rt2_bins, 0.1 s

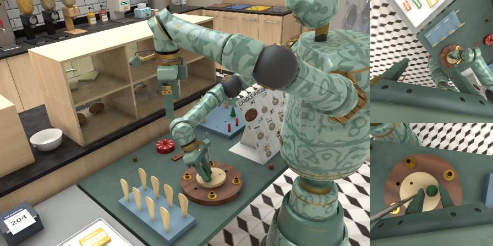R 436 63 77, -44 16 -89, 30 95 3, 37. L 507 267 479, 0 0 -100, 0 -100 0, 110. Base. Camera 374 1056 853, 12 -87 -48, -99 -9 -7

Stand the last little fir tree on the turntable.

0 128 128 128 128 128 128 170 128 128 128 128 128 128 0 128 128 128
